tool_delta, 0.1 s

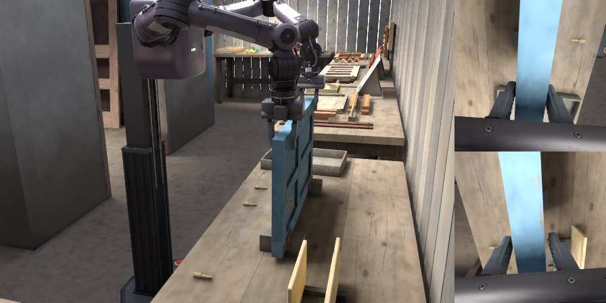R 144 350 1172, 0 100 0, 95 0 -31, 49. L 304 351 1660, 0 100 0, -95 0 31, 39. Base. Camera 692, -1 30 95, 100 3 0

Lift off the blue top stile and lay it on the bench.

R500501499500500500460 L501500500500500500461 B500500500
